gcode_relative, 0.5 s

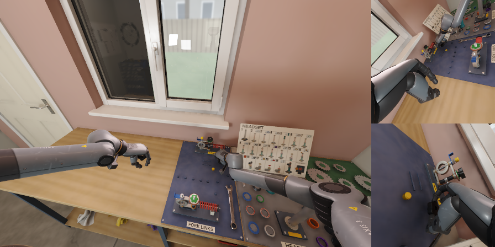R 701 -146 30, 25 -23 -94, 80 59 7, 17, tips 17 23 107, 26 69 109, 6 44 65, -13 41 58. L 469 267 231, 0 -1 -100, -73 68 -1, 3, tips 17 -32 123, 25 -60 125, 6 -44 75, -13 -40 66. Base. Camera 138 13 727, 81 12 -58, 15 -99 0

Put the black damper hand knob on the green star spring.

T1 G91 G1 X-83.6 Y44.9 Z48.1 A0.0 B0.1 C-2.2 S2.6
T1 M100 (middle) 0.0 1.0 -1.4
T1 M100 (ring) -0.1 0.9 -1.0
T2 G91 G1 X0.0 Y0.0 Z0.0 A0.0 B0.0 C0.0 S3.7
